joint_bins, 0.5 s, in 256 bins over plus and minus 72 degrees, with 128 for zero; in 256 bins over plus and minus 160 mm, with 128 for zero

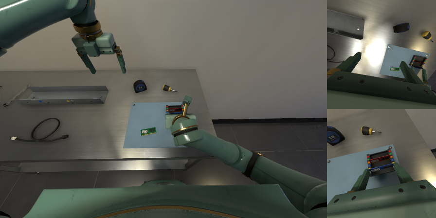R joints 32 18 -61 131 37 -133 107, 424 -69 46, 72 -2 -69, 0 -100 2, 69. L joints 106 38 -83 90 140 -126 97, 530 209 217, 0 0 -100, 0 -100 0, 110. Torso joints 304. Camera 152 -1 477, 58 -1 -81, -2 -100 0

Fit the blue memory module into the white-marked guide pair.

128 129 126 127 126 131 128 149 128 128 128 128 128 128 128 255 128
